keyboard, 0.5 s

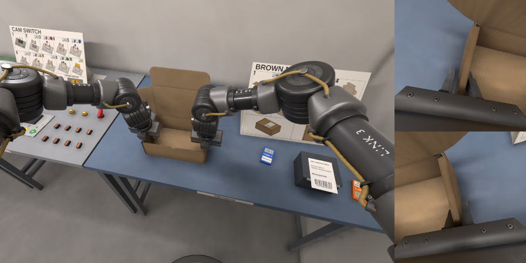R 39 624 452, 5 96 26, 98 0 -20, 9. L -193 619 498, 1 95 31, 98 5 -19, 25. Base. Head 2 50. Camera 1465, 0 76 65, 100 0 0

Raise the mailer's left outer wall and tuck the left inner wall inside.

R> x2 L> d2 r13 s2 k4 l2 z9
